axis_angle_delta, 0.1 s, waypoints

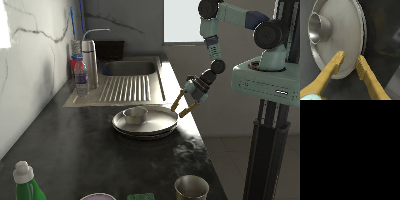R 165 -267 914, 43 -45 -78, -53 57 -62, 25. Camera 924 298 1340, -68 -64 -37, -68 73 -1

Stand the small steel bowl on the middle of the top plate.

position: -0.4 0.3 2.2; rotation: 0.43 0.40 -0.81 4.9; gripper: 2.4
